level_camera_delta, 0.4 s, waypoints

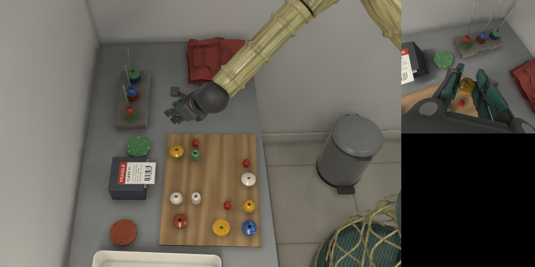R -86 1061 772, -48 79 37, 60 -1 80, 29. Base. Camera 1234, -1 84 55, 100 1 0

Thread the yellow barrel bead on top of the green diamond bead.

R446466577500488501495 B500500500
